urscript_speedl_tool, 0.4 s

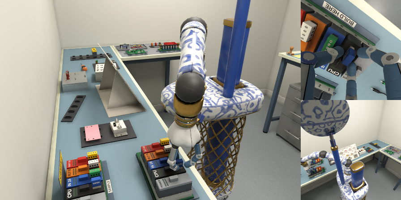R 90 478 535, -3 100 6, 35 7 -93, 26, tips 0 -23 146, 17 12 146, -17 11 146. Base. Camera 578, 0 45 89, 100 0 0

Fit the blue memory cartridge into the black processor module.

speedl(in_tool([0.006, -0.020, -0.104, -0.05, -0.04, 0.00]), a=5)
rq_move(202)
set_thumb([0.000, 0.000, 0.000])
set_index([0.000, 0.000, 0.000])
set_middle([-0.003, 0.000, 0.002])
set_base([0.000, 0.000, 0.000])
